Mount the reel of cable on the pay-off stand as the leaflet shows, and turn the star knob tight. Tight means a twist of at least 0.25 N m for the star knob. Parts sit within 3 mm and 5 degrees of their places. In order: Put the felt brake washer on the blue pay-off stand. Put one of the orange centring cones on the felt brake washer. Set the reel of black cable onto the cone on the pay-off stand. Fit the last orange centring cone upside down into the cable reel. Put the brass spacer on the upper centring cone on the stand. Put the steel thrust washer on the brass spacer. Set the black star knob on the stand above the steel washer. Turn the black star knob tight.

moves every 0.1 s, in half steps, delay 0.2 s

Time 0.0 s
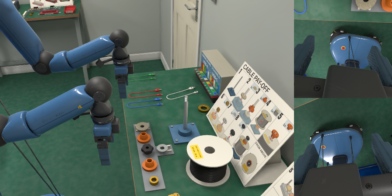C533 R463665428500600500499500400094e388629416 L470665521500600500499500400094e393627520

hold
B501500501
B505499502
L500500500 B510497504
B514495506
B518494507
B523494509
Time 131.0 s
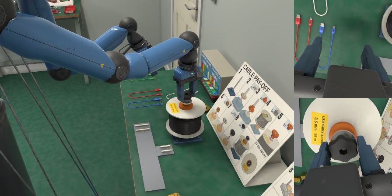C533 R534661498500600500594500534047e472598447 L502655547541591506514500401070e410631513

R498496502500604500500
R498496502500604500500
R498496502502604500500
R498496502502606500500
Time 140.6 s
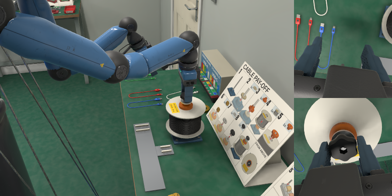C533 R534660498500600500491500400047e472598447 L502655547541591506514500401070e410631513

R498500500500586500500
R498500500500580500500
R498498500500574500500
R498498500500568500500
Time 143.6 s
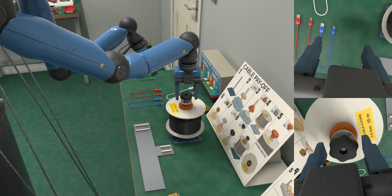C533 R534661498500600500401500483062e472598447 L502655547541591506514500401070e410631513

R500498498500396500500
R500498498500396500500
R498500498500396500500
R498500498500396500500
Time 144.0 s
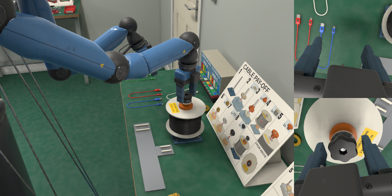C533 R534661498500600500443500418062e472598447 L502655547541591506514500401070e410631513

R500500500500396500500
R500498502500396500500
R500498502500396500500
R500500502500394500500
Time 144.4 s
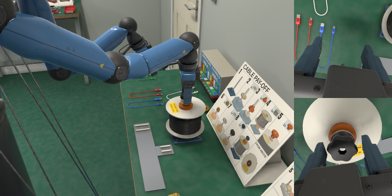C533 R534661498500600500518500402062e472598447 L502655547541591506514500401070e410631513

R500500502500396500500
R500500500500396500500
R500500500500396500500
R500500498502396500500
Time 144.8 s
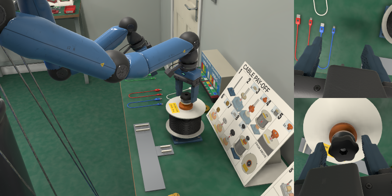C533 R534661498500600500583500445062e472598448 L502655547541591506514500401070e410631513

R498498498502396500500
R498498498500396498500
R500498500500394498500
R500500500500396500500
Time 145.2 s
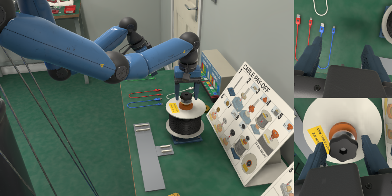C533 R533661498500600500598500521062e472599447 L502655547541591506514500401070e410631513

R500498500500396500500
R500498500500396500500
R500500500500396500500
R500500500500402500500
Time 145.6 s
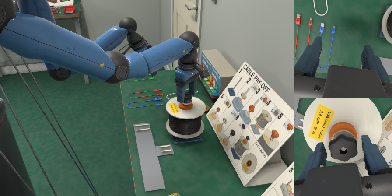C533 R533661498500600500553500585062e472598447 L502655547541591506514500401070e410631513

R500498500500412498500
R500498500502428498500
R498500500500448500500
R500500500500470500500
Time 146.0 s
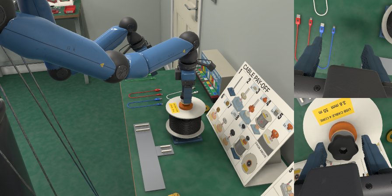C533 R533661498501600500489500599062e472599447 L502655547541591506514500401070e410631513

R500498500500488500500
hold
hold
R500500500500500500495
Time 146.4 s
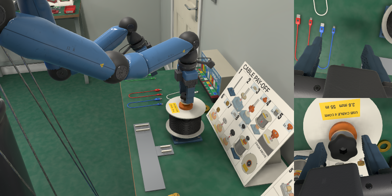C533 R533661498500600500475500597062e472598447 L502655547541591506514500401070e410631513

hold
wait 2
R500498500500500500495
hold
R498500500500500500495
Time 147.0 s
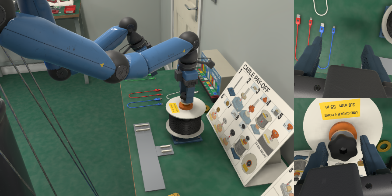C533 R533661498500600500475500597052e472598447 L502655547541591506514500401070e410631513

hold
R498500500500500500495
hold
hold
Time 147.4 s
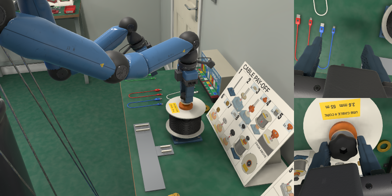C533 R533661498500600500475500597047e472598447 L502655547541591506514500401070e410631513

hold
R498500500500518500500
R498502500500536500500
R498502500500552500500
R498502500500562500500
R498502498500556500500
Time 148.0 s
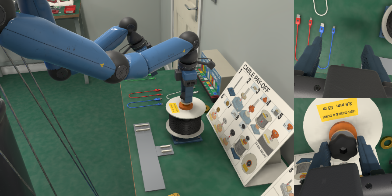C533 R533661498500600500493500600047e472598447 L502655547541591506514500401070e410631513

R498500498500544500500
R498500498500524500500
R498500500500508500500
hold
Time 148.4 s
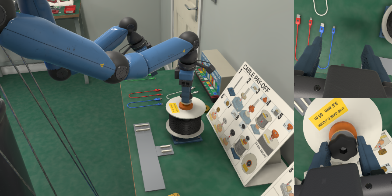C533 R533661498500600500530500595047e472599447 L502655547541591506514500401070e410631513

hold
R498500500500516500500
R498500500500536500500
R498500500500552500500
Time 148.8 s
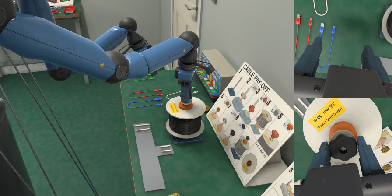C533 R533661498500600500533500594047e472598447 L502655547541591506514500401070e410631513

R498500500500562500500
R498500500500556500500
R498502500502542500500
R498502500502524500500
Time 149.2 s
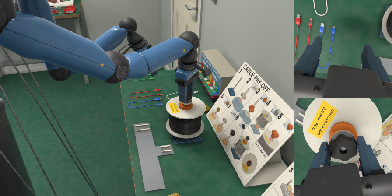C533 R534661498500600500567500574047e472598447 L502655547541591506514500401070e410631513

hold
hold
R498500500500516500500
R496500501500534502500
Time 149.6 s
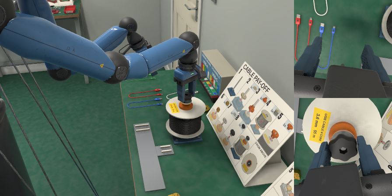C533 R534661498501600500578500563047e472599447 L502655547541591506514500401070e410631513

R496500501500552502500
R498500502500562500500
R498500502500556500500
R498500502500542500500
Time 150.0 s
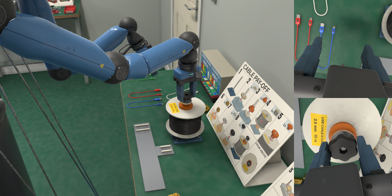C533 R534661498500600500593500537047e471599447 L502655547541591506514500401070e410631513

R498500502500524500500
hold
hold
R500500502500516502500
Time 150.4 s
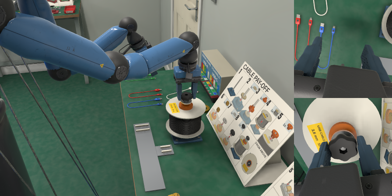C533 R534661498500600500599500511047e472598447 L502655547541591506514500401070e410631513

R500500502500536502500
R500500502500552500500
R500500502500562500500
R500500500500556500500
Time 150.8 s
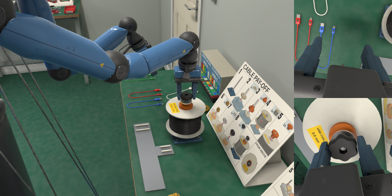C533 R534661498500600500600500493047e472598447 L502655547541591506514500401070e410631513

R500500500500542500500
R500500500500524500500
hold
hold
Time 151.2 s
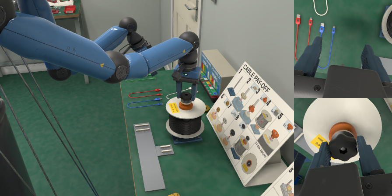C533 R534661498500600500590500457047e472598447 L502655547541591506514500401070e410631513

hold
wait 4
R500502500500516500500
R500502500500536500500
R500502500500552500500
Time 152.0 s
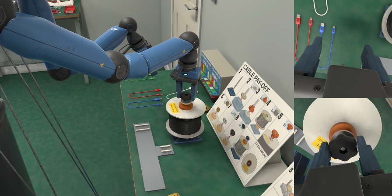C533 R534661498500600500587500451047e472598447 L502655547541591506514500401070e410631513

R500502500500562500500
R500502500500556500500
R500502500500544500500
R500502500500524500500
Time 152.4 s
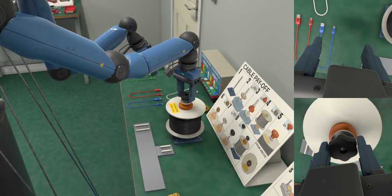C533 R534661498500600500561500420047e472598447 L502655547541591506514500401070e410631513

R500502500500508500500
hold
hold
R500502500500516500500
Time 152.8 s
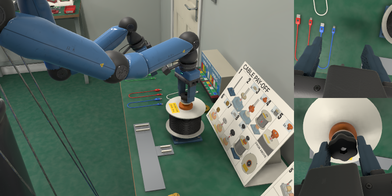C533 R534661498500600500551500414047e472598447 L502655547541591506514500401070e410631513

R500502502500536500500
R500502502500552500500
R502502502500562500500
R502502502500556500500
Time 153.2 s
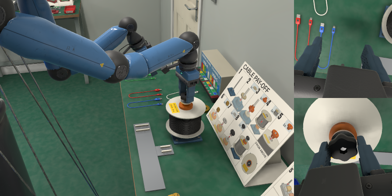C533 R534661498500600500529500404047e472598447 L502655547541591506514500401070e410631513

R502500502500542500500
R502500502500524500500
hold
hold
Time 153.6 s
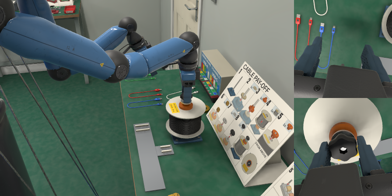C533 R534661498500600500498500400047e472598448 L502655547541591506514500401070e410631513

R502500502500516500500
R502500500500536500500
R502500500500552500500
R500500500500562500500
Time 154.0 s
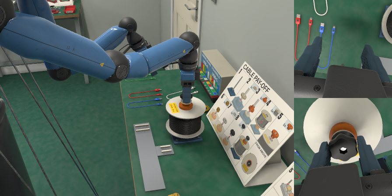C533 R534661498499600500484500401047e472598448 L502655547541591506514500401070e410631513

R500500500500556500500
R500500500500542500500
R500500500500524500500
hold
